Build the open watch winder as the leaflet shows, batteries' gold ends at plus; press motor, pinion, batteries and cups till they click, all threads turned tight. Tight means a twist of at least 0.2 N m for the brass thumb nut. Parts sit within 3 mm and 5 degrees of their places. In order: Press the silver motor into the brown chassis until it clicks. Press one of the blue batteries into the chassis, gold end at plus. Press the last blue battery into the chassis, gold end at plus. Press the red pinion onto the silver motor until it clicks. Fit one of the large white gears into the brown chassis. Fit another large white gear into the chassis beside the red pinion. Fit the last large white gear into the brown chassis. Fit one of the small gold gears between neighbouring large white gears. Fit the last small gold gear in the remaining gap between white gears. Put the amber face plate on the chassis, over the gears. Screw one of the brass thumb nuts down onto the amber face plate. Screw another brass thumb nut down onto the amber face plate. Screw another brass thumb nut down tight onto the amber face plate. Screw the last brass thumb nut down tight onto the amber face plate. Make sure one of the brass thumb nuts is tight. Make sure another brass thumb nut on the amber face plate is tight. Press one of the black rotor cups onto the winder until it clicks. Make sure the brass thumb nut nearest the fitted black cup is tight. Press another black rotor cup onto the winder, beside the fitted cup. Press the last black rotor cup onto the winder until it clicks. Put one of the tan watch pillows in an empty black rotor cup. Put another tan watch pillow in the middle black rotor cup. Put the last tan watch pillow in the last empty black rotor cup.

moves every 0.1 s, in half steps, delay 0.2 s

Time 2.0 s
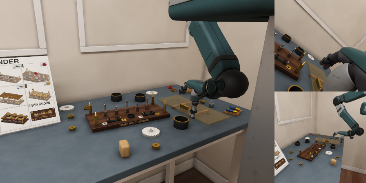C518 R547566423486588546483452586096t515488623i524605624m506606625e548470436

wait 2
Ri501500500
Ri502500500m501500500
Rm502500500
Rm502500500
hold
Ri501500500
hold
Rt500501500i501499500m500499500
R504502513498502498500t500511501i500485501m500488500
R509504534495506495500t500512501i500485501
R518506557493508495500t500515501i500487500m500488500
R527508575489512492500t500513500i500489500m500488500
R536508584487512490500t500513500i500488500m500488500
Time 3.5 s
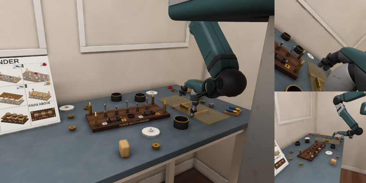C518 R548567428489589544484455588080t515498624i524592625m506596625e551464438

R542508587487512490500t500512500i500488500m500488500
R550510586487514492500t500512500i500488500m500488500
R556510583485514494500t500510500i500495500m500488500
R561508582485514494500t500508500i500495500m500495500
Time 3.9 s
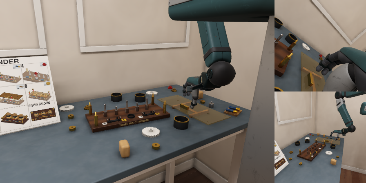C518 R556569446499593536490464593051t515513624i524578625m506582625e562450441

R565508578487512494500t500502500i500497500m500495500
R568508573487512494500t500503500
R573510569487512494500t501510498i499494499m500493498
R577510566487512494500t500501500i500499500m500499500
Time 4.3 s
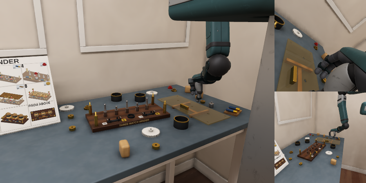C518 R569572463506596526498474597036t515521625i524572625m506573625e573441440

R581508565486512496500t501512497i499494499m500494498
R579508556486512496500t499496501i500502501m500502501
R576508548488510498500
R561512535492508497500
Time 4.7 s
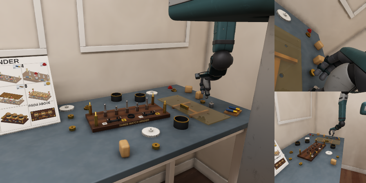C518 R586574477511598515506484599023t516529623i523567625m506568624e583438439

R539522522494504497500
R521520509
R508508503500502500500
R502502500
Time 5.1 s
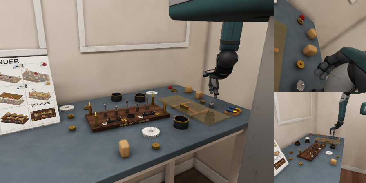C518 R597578483513599509510490599032t515523625i523570626m506570625e588441438

hold
hold
R496510501500498500500
R488524502500496500500
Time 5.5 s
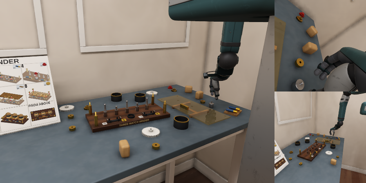C518 R597578484513599509511490599032t515523625i523570626m506571625e588442438

R483536504500496500500
R488542502
R492538501500498500500
R496530501
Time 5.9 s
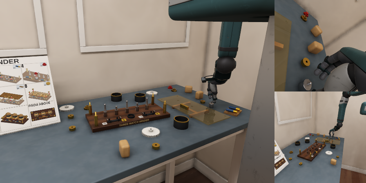C518 R595585484513599509509490599032t515523625i523570626m506571625e587448438

R498520500
hold
hold
hold
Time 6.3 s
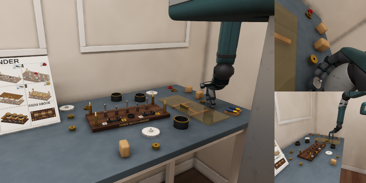C518 R594590484513599509508490599032t515523625i523570626m506571625e586453439

hold
Rt500506500i500493500m500495500
hold
Rt500506500i500493500m500495500
Rt500505500i500493499m500495500
Rt500505500i500493499m500495500
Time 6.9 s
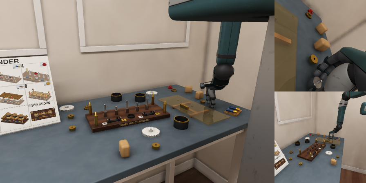C518 R594590484513599509508490599022t515528625i523564626m506566625e586453439

Rt500500499i500498500m500495500
Rt501503499i500498499m500499499
Rt501512497i499494498m500497498
Rt502520495i499491497m500494497
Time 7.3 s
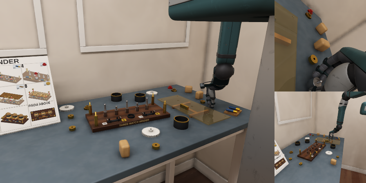C518 R594590484513599509508490599018t514528625i524561626m506562626e586453439

Rt502518495
Rt502516495i498491497
hold
hold
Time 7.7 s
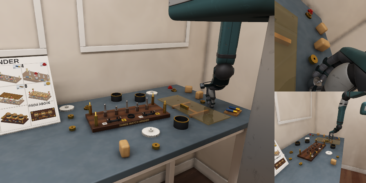C518 R594590484513599509508490599016t514531625i525561626m506562625e586453439

R498476500
R488454498500498500500
R458452494502490500500
R427462487502484498500
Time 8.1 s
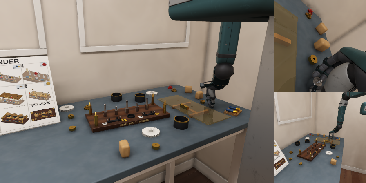C518 R594586484513599509508490599016t514531624i524561626m506562625e586448439

R408472482502480500500
R400478477502478500500t502516495i498490497m500493497
R399480471502478500500t502515495
R400482467502478500500t503517495m500492497
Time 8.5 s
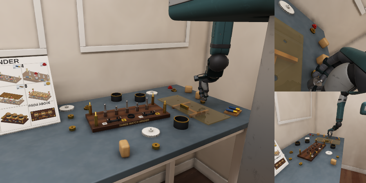C518 R578579481512599512496488599016t514531624i524561626m506562625e574441440

R398480463502476500500t503519494i498489496
R401480459504476501500t503522493i498488496m499491496
R404480453504476501500
R406480452502476502500
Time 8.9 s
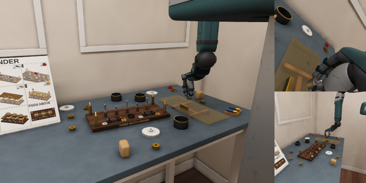C518 R557574474510598516479486597015t515531624i524561626m507562625e560438440

R404480455504476503500
R401480459504474503500
R400478463506474503500
R400478465506474503500
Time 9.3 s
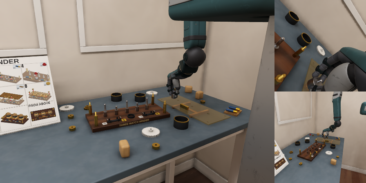C518 R537570464506598521462483591015t515531624i524561626m506562625e544435436

R403478461506474503500
R403478457506474503500
R406478452506474503500
R409482448505474505500
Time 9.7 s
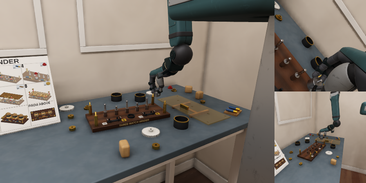C518 R516565456500597525445479581015t515531624i524561626m506562625e529432430

R417504447505476505500
R430532451503478505500
R456560469502486502500
R482578487
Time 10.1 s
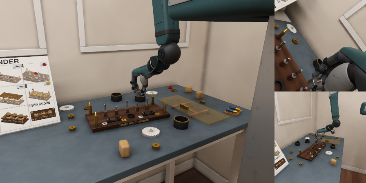C518 R498564446493596529432474568015t515531624i524561626m506562625e516434422

R495572495
R498552498
R500528498
Rt503518494m500493497
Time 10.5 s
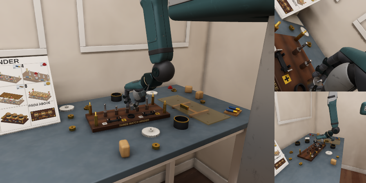C518 R494579443491595528429474565015t515531624i524561626m506562625e514449422

Rt503515496i498490497m500494498
hold
hold
R500502502497504504500t502516495
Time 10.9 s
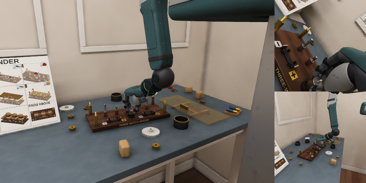C518 R494581443491595529429474566016t515531625i524561626m506562625e514451422

R500504502493508505500
R500506502493506503500
R500508500
hold
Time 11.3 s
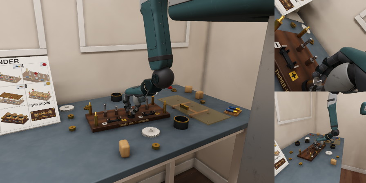C518 R494582443489596526432474569015t515531625i524561626m506562625e514451422

R502504498
R502504498
R502504498
R502502498498500498500
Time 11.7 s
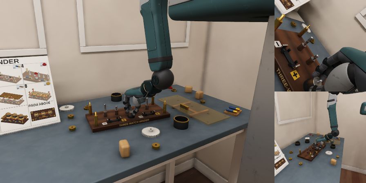C518 R494583443489596525432474569015t515531625i524561626m506562625e514452422

R500502498496500497500
R500502500493500495500
R500502502489500490500t503516495i497489496
R497502504487500490500t503518494i497488495m500492497
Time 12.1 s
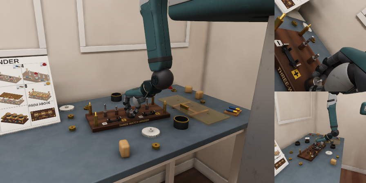C518 R494584443491597523432478570015t514531624i525561626m506562625e514451422

R497502504487500490500t503520493i497487495
R497502504489500490500t503518494i498488496
R498500502491500493500t503520493i498487495
Rt503518494i498488496
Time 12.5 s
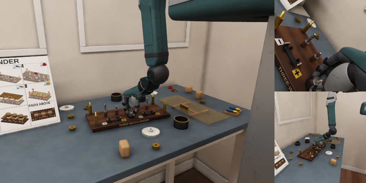C518 R494585444499599514430489571015t514531624i524561626m506562625e514447422

R500498500t503514496i498489497m500494498
hold
hold
R500500500t503518494i498488495m500492497
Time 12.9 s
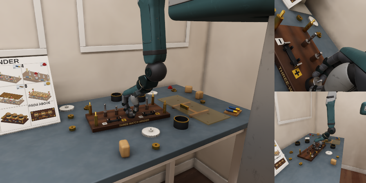C518 R493584444500599512430491571016t515531625i524561626m506562625e514446422

R500506500t504528489i497483493m500488495
R500512500t504531487i496482492m500486494
R500514498t505533485i496481492m499486493
R500516498t506537482i496479491m499484492
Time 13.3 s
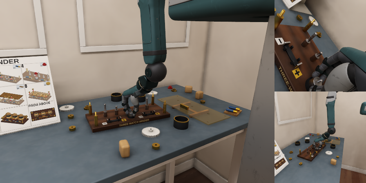C518 R493585444500599512430491571014t514532624i524560625m507562625e514447422

R500518500t507540480i496477490m499482491
Rt508541478i495476489m499481491
R500518498t507541478i494479491m499480490
R500520500
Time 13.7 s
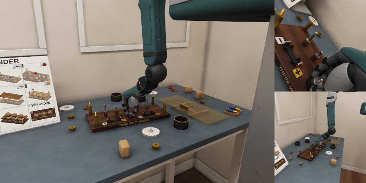C518 R494585444500599513431491571013t514533624i526560625m506562625e514447422

hold
hold
hold
R500510498t503523492i498488496m497489496
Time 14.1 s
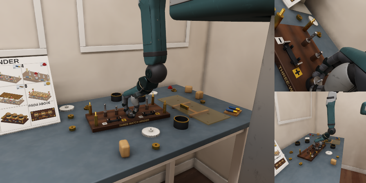C518 R493585444499599513431490571014t514532624i524560625m510563625e514448422

R500502498t501500500i500500501m500499500
R500502498t500498500i500502500m501502500
R500502498t500496500i499504500m502504500
Rt501492500i500509499m500508499
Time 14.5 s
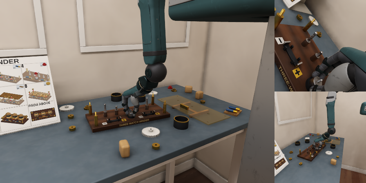C518 R493585444500599512430491571018t514530624i525562626m510564625e514447422

Rt501491500i499509499m499508499
Rt501495500m497506500
Ri500502500m496500501
R500496500t500501500
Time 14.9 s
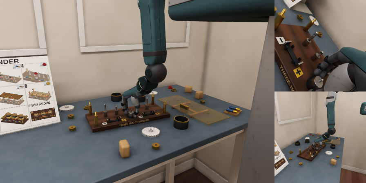C518 R494585444500599512430491571035t515522624i524571625m510573625e514447422

R500472500i500499500m498497500
R500446500i500499500
R500432500
R500434500
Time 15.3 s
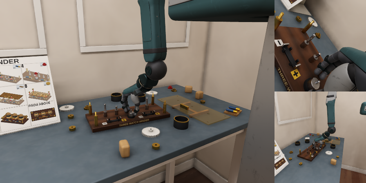C518 R493580444500599512430491571033t515523624i524571625m506571625e514441422

R500458500
hold
hold
hold
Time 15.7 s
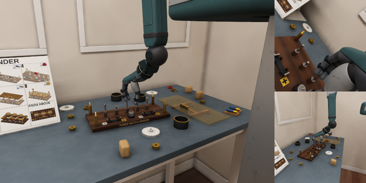C518 R494570444500599512430491571032t515523624i524570625m506570625e515432421

hold
Rt500497501i499505501m500496498
Rt500486502i497517502m499483487
Rt500474501i496528501m499474468
Rt500470498i495528498m500480461
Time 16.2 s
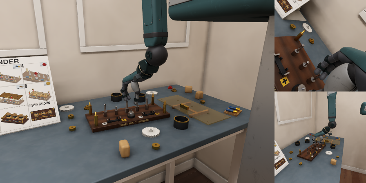C518 R493570444500599512430491571036t515519625i523576627m506565622e515432421

Rt501477497i494519496m501490468
Rt500488497m501498480
hold
Rm500500494
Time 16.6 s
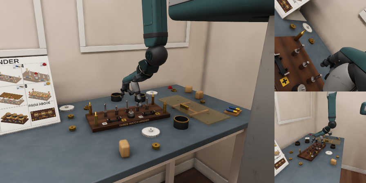C518 R493571444500599512430491571070t515489623i516605624m506544580e515432421

R502496502t500509501i499495501
R507480509500504500500t500517501i499489501m500500499
R515468520498508502500i500488501
R536480544497518504500t500512500i500487500
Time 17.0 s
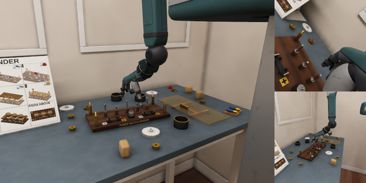C518 R494569445500599512431491572060t515496624i515600625m506544574e516430421

R554496569497528506500t500514500i500487500
R569506579495532505500t500515500i500487500
R575508580495532505500t500514500i500487500
R582508575497532506500t500510500i500488500
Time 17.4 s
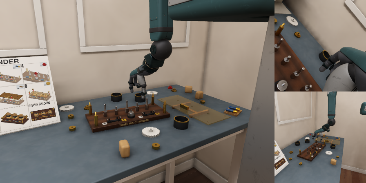C518 R504567457499600510445491583034t515514624i515583625m506544574e525428427

R584508573497532506500t500508500i500488500
R589508568497532506500t500504500
R594508564497532506500t501508498i501490498m500500499
R596506559499532506500t500502500i500496500m500500499
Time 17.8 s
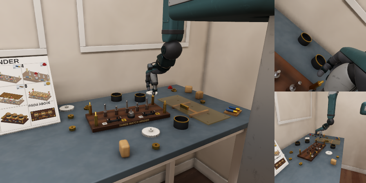C518 R521569472496600507467492594017t515525624i515570625m506544574e539431434

R599506555499532506500t500502500i500497500
R600506545499530506500t501517495i502484495m500500498
R604508536499530506500t500501500i499500500m500500501
R609508518499530506500t501512497i501489497m500500499
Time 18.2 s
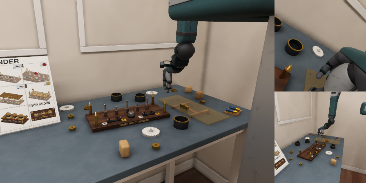C518 R541570484493600507491492599007t515531623i516562624m506544573e553433438

R611508502499532506500t499492503i498509503m500500502
R611506488499532506500i499506502m500500501
R610506478499532506500
R609508474501530504500
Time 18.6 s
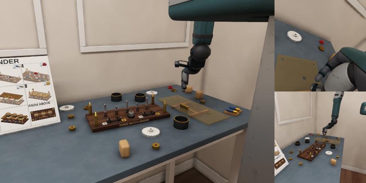C518 R563572485490599508515494599005t515532624i515562625m506544574e568434439

R606508467501530504500t500498500
R605508461501532506500
R603508457501534506500
R602508452501534506500
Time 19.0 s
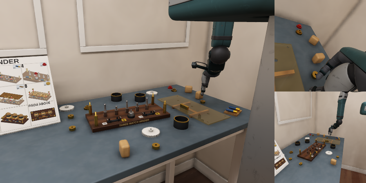C518 R586573479488599511538494592010t515529624i515564625m506544574e584436438

R599508448501532506500
R591508445501532506500
R581510447501530504500
R558516460502520502500
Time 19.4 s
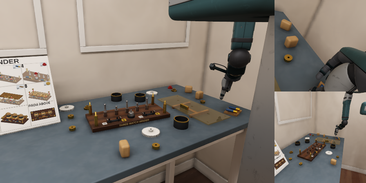C518 R606575468486598516560496580011t515528624i515564625m506544574e599437434

R536524475500512502500
R518518487
R507506495500502500500
R502500498
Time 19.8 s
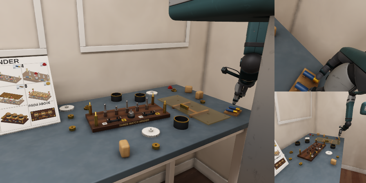C518 R614579462486597518568497573011t515528624i515564625m506544574e606441431

hold
R500502502
R493514507500498500500
R486528512500496500500
R486538510
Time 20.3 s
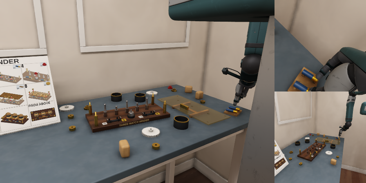C518 R614579462486597518568497573011t515528624i515564625m506544574e605442431

R491542507502498500500
R497536504
R500526500
R500514498
